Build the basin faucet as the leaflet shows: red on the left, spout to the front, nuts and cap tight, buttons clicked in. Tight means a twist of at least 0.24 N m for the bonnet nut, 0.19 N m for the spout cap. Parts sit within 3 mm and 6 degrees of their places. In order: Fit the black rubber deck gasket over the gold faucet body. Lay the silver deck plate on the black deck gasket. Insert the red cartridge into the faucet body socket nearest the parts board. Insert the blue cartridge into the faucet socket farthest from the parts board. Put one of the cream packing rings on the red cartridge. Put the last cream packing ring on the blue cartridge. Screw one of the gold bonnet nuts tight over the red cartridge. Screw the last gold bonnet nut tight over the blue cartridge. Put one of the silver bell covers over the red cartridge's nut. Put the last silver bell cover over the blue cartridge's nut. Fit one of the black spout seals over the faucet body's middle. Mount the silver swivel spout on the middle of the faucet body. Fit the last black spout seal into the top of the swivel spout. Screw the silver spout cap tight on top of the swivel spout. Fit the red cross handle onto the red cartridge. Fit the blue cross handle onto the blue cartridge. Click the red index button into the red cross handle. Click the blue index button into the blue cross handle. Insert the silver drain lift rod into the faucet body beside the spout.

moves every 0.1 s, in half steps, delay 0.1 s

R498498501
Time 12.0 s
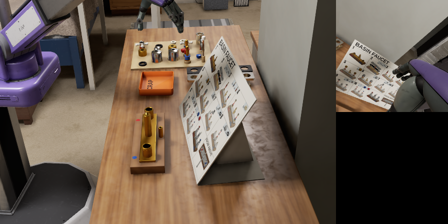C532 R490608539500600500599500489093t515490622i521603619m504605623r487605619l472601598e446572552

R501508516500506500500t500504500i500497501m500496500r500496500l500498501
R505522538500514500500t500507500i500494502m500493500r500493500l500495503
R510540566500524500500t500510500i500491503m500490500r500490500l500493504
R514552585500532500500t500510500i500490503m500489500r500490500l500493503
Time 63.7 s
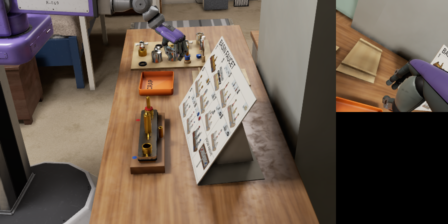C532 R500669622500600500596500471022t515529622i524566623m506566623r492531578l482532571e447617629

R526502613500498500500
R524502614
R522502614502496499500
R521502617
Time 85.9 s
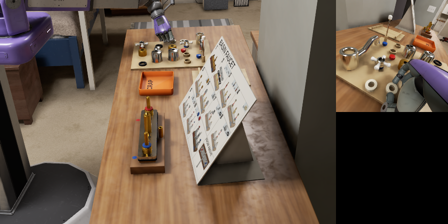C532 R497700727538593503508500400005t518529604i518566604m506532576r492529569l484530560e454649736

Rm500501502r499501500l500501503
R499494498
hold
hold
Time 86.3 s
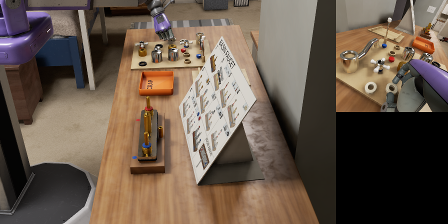C532 R497698727538593503508500400006t518529604i518566605m506533577r492530570l483531562e454647736

R500474485500498500500
R501454468501496502500
R502448435499490502500
R506458405499486502500
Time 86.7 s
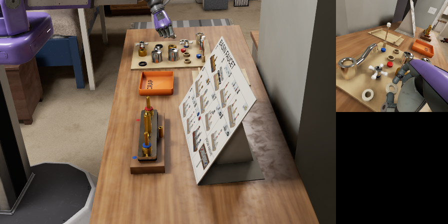C532 R498692723537593504510500401006t518529604i518566605m506533577r492530570l483531562e454643733

R508470388498484501500
R508478381500482500500
R508482381498482501500
R508482381498482501500
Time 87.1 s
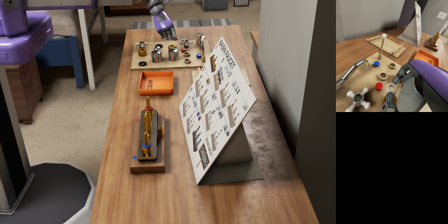C532 R499687701535593508522500403006t518529604i518566605m506534577r492530570l483531562e452637712

R508482381498482501500t500502499i501496498r500500499
R507482384500482500500t500503499i501495498
R508482381500482500500m500500499r500500497l501500500
R508484381498482501500t500504499i501495498m500499497r500500496l501500499
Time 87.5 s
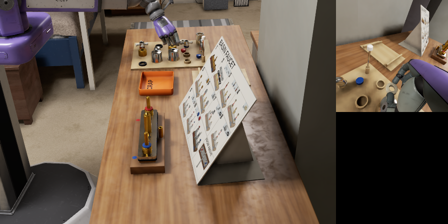C532 R501684677533594512535500406006t518529604i518566605m506534577r492530570l483531562e450634688

R508482381498484499500l501500498
R508482383499484498500m500500497r500500496
R506482382499482498500
R506482382500482500500
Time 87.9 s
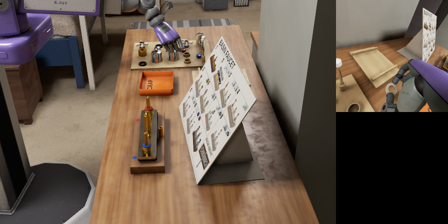C532 R503680654531594516546500411005t517529605i518564604m507533574r492530567l483531559e448631666

R504482381499482498500
R502482381499482498500
R498482382499482498500
R496482383499484498500
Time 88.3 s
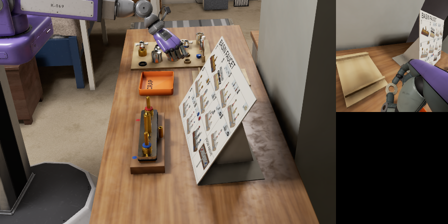C532 R504677630529594520558499418005t517529605i519564604m507533573r492530567l483531559e446628643

R490482382499484498500
R485482382499482498500
R479482383499482498500
R474482385499482498500
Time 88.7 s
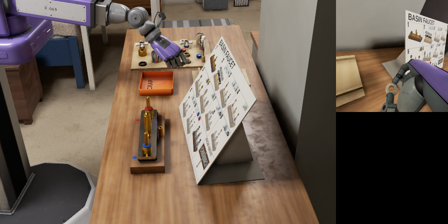C532 R502674607527593524568499426005t517529605i519564604m507533573r492530567l483531559e443625621

R464482388499482498500
R457482392499482498500
R449484394499482498500
R442484398499482498500t501505497i500497499r500500497l501500500
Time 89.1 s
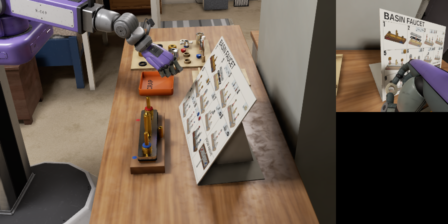C532 R494670585525593527576499435005t517529605i519564604m507533573r492530567l483531559e437623599

R437484402499482498500
R435486404501484498500
R439498411501484498500
R449510421499486498500
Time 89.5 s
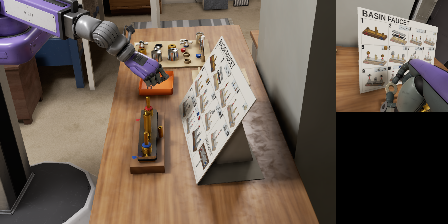C532 R482668565523592531583497445005t518530604i518565604m507533573r492530566l483531558e427621579

R467526449499490498500
R483534476
R495524495
hold
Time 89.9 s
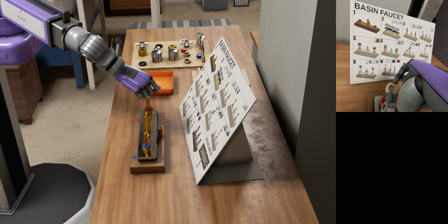C532 R476673556523592533587496450005t518530604i518565604m507533573r492530566l483531558e421625567

Rt500502498i500498499r499500500l500500502
Ri500498500m500500502r499500501l500500503
Rm500500503r499500502l500500504
Rm500500504r500500502l501500504
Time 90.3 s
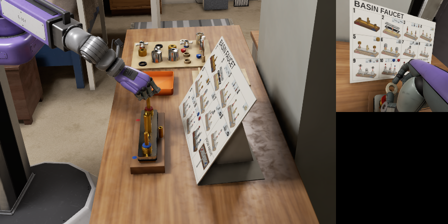C532 R476673556522592532587496450005t518530604i518566605m507533574r492530567l483531560e421626568

hold
R501500502
hold
hold
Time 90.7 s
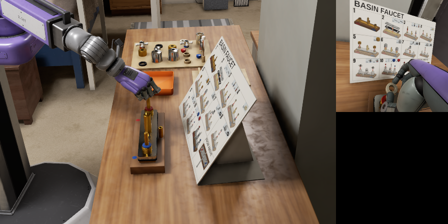C532 R476673556522592532587496450005t518530604i518566606m507533577r492530570l483531562e421626568

hold
R498502501502500506500
R496506499505500509500
R498508499504500507500
R498510501
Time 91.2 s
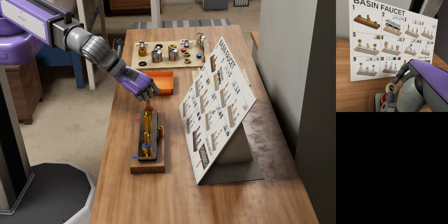C532 R476674556519592534587501450005t518530604i518566606m507533577r492530570l483531562e422626567

R501510502
R500508500t499501499i501496498r499500500
R500504500
hold
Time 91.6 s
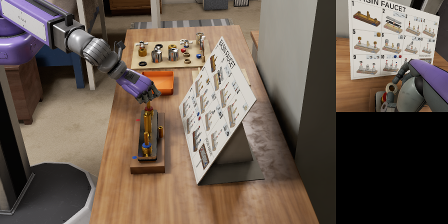C532 R476676556518592534587501450005t518530604i518566605m507533577r492530570l483531562e423627567

R498500501
hold
hold
R500518500
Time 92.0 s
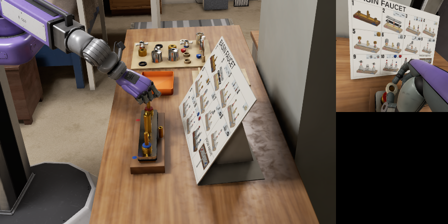C532 R476677556518592534587501450005t517530604i518566605m507533577r491530571l483531562e422628567

R500538500
R500548500
R498540501
R498524501
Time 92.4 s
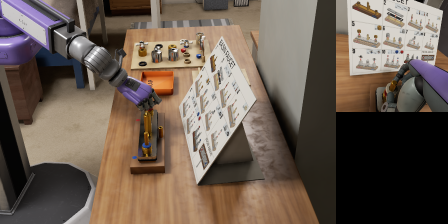C532 R476684556518592534587501450005t517530604i518566605m507533577r491530571l483531562e423633567

hold
hold
hold
Rt500501500i500498500l500500501
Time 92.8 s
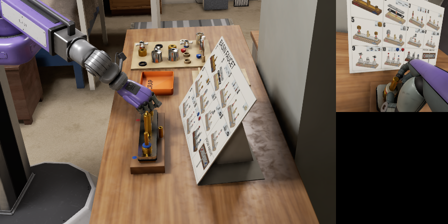C532 R476686556518592534587501450005t518530603i518566605m507533577r491530571l483531562e423635566

R500500500501502502500t501500500i500501500r500500499l499500500
Rt500499500r501500500l501500500
R501500502500500500500r500500501l501500500
R499500502499498498500t500498500i500501500r499500500
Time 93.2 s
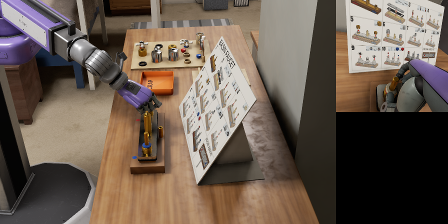C532 R476686556518592534586502449006t518529604i518567605m507533577r492530571l482531562e423635567

R498496501t500498500r499500500
R498482501t499495500i499505500
R500466500t499495500i499505500m500501505r500501503l500501502
R500452500t499496501m500502507l500501504
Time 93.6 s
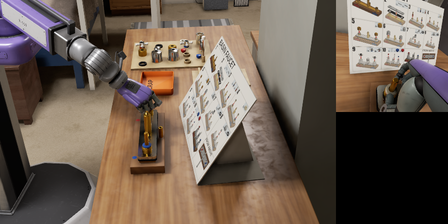C532 R476684557518592534587502450012t517525603i518570605m507533578r491530571l482531562e423634567

R500448500m500502507r500501503l500501504
R498456501m500502504r500501503
R498468501m500501503l500501502
R500482500r500500502l500501502
